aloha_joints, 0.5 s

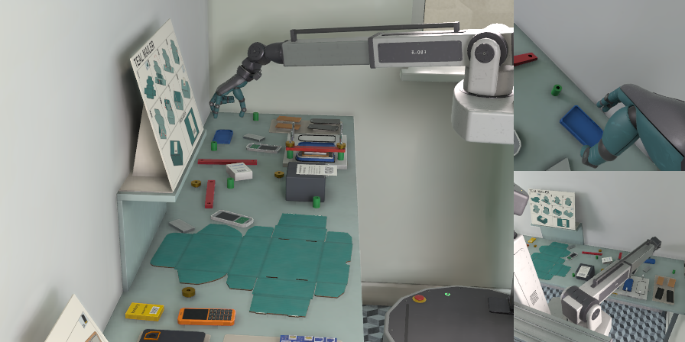R joints 17 82 281 23 -52 -41, 872 -176 90, -1 0 -100, 97 25 -1, 73, tips 15 3 122, 24 92 122, 7 92 123, -9 31 78, -18 32 70. Torso joints 697. Base. Camera 271 2451 941, 17 -91 -37, -98 -19 0
[0.296, 1.431, 0.281, 0.409, -0.915, -0.715, 0.79, 0.015, 0.003, 0.122, 0.024, 0.092, 0.122, 0.007, 0.092, 0.123, -0.009, 0.031, 0.078, -0.018, 0.032, 0.070, 0.697, 0.000, 0.000, 0.000]

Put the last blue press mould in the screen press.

[0.279, 1.385, 0.299, 0.334, -0.813, -0.566, 0.79, 0.015, 0.003, 0.122, 0.024, 0.092, 0.123, 0.007, 0.092, 0.123, -0.009, 0.031, 0.077, -0.018, 0.032, 0.071, 0.697, 0.000, 0.000, 0.000]
